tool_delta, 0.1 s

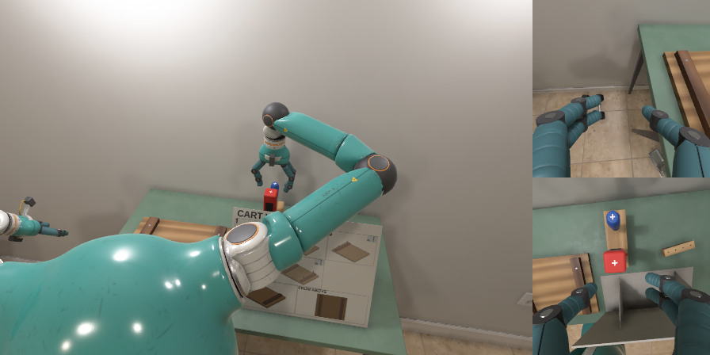R 43 605 785, 2 100 4, 98 -1 -20, 66, tips 0 -42 146, 12 41 147, -12 41 147. L -642 753 705, 16 78 61, 97 -1 -25, 56, tips 0 37 145, 12 -36 147, -12 -36 146. Base. Camera 886, 2 60 80, 100 -3 0

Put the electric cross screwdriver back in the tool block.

R472512478500500500501t500500500i500501500m500500500 L500500500500500500501t500500500i500500500m500500500 B500500500
